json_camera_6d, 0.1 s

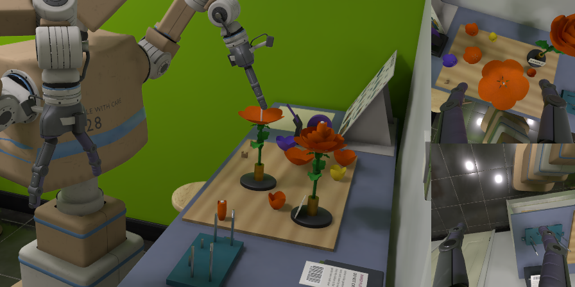R -255 68 939, -4 93 36, 50 -30 81, 126, tips 0 -74 146, 0 74 147. L 116 -121 1406, 40 86 31, 1 33 -94, 126, tips 0 74 147, 0 -74 147. Base. Camera 651, 4 -93 -36
{"right": {"position": [-0.255, 0.068, 0.939], "rotation": [-0.865, -0.216, 0.453, 0.500, -0.297, 0.814], "gripper": 0.126, "thumb": [0.000, -0.074, 0.146], "index": [0.000, 0.074, 0.147]}, "left": {"position": [0.116, -0.121, 1.406], "rotation": [0.915, -0.382, -0.128, 0.006, 0.333, -0.943], "gripper": 0.126, "thumb": [0.000, 0.074, 0.147], "index": [0.000, -0.074, 0.147]}, "base": [0.000, 0.000, 0.000]}

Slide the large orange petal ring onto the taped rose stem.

{"right": {"position": [-0.255, 0.069, 0.939], "rotation": [-0.865, -0.215, 0.453, 0.500, -0.296, 0.814], "gripper": 0.126, "thumb": [0.000, -0.074, 0.146], "index": [0.000, 0.074, 0.147]}, "left": {"position": [0.117, -0.124, 1.405], "rotation": [0.915, -0.382, -0.128, 0.007, 0.334, -0.943], "gripper": 0.126, "thumb": [0.000, 0.074, 0.147], "index": [0.000, -0.073, 0.147]}, "base": [0.000, 0.000, 0.000]}
